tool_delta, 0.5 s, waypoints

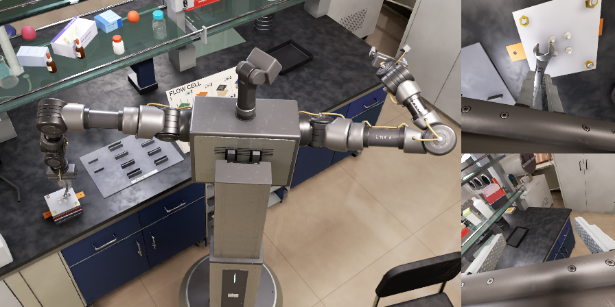R 634 1066 1433, 25 29 92, 94 18 -31, 110. L -638 1593 1182, -2 100 6, -100 -2 -8, 13. Base. Camera 1710, 3 76 65, 100 -3 0

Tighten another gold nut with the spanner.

R500500500 L509482524498500481488 B500500500
